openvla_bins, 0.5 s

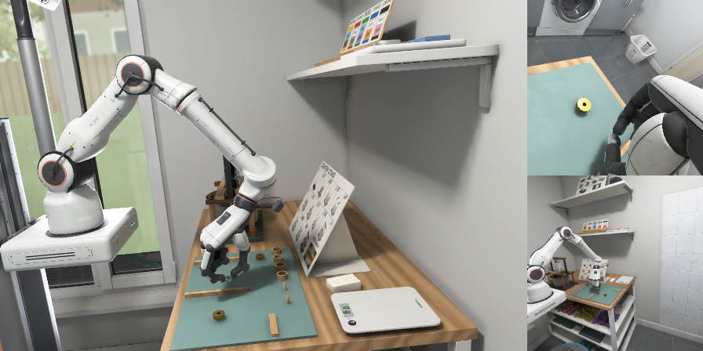R -95 276 1051, 8 96 25, -88 19 -44, 6, tips 25 48 155, 25 85 156, 9 64 92, -15 59 82, -31 59 74. Base. Camera 554, -8 -97 -21

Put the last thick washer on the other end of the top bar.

138 70 181 131 57 111 0 128 128 128 128 128 128 128 128 128 128 128 128 128 128 128 128 128 128
